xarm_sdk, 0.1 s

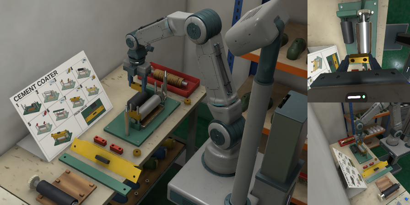R 520 -65 189, 0 1 -100, -100 -5 0, 56. Base. Camera -352 1030 1208, 46 -64 -62, -81 -59 1
arm.set_servo_cartesian([520.1, -65.3, 189.3, -179.8, 0.4, -86.9])
arm.set_gripper_position(431)
base.move(0.0, 0.0, 0.0)

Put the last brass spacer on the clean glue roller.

arm.set_servo_cartesian([508.9, -120.2, 189.1, -180.3, 0.1, -87.4])
arm.set_gripper_position(384)
